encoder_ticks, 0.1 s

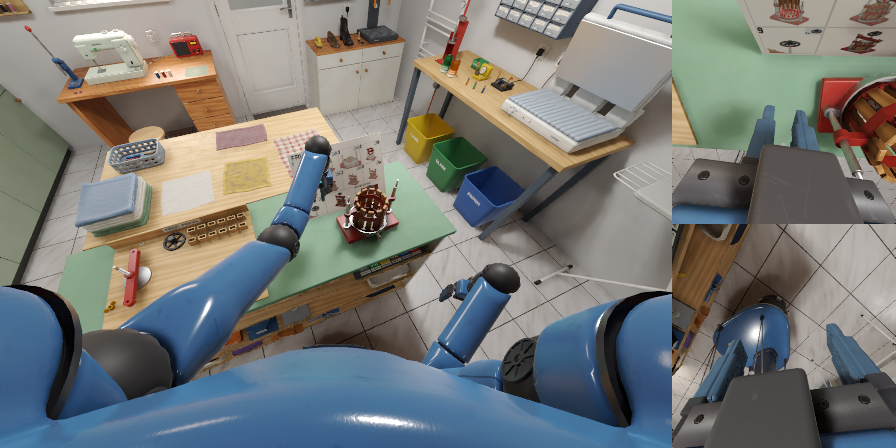R joints 40 -9 121 0 -112 -20, 300 -400 950, 0 0 -100, -34 -94 0, 94. L joints -15 46 58 -4 -105 26, 663 74 1047, -1 6 -100, 21 -97 -6, 23. Torso joints 790. Base. Camera 102 1 1704, 56 1 -83, 1 -100 0
2503,1944,3424,2048,774,1821,94,1878,2573,2707,2008,850,2348,23,790,0,0,2048

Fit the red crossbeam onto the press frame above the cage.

2502,1944,3424,2048,775,1821,94,1939,2549,2730,1994,805,2361,23,790,0,0,2048
